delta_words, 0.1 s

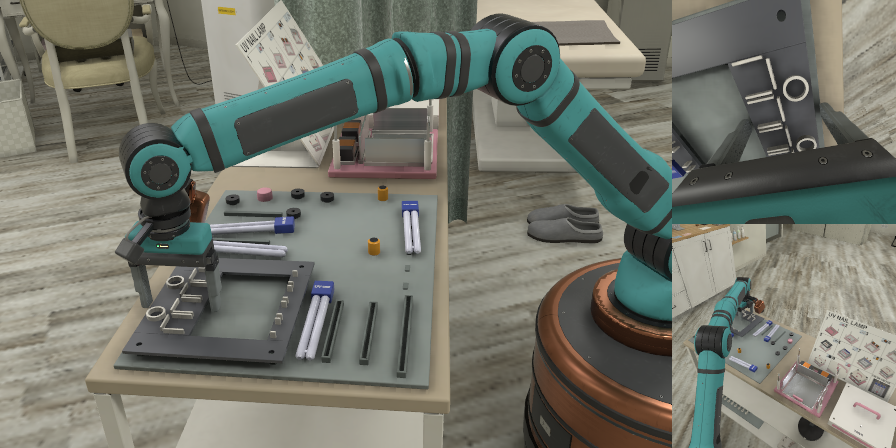R -258 584 844, 0 100 0, -99 0 15, 96. Camera 610, -2 48 87, 100 5 0

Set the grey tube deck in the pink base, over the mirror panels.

R right 0 close 40
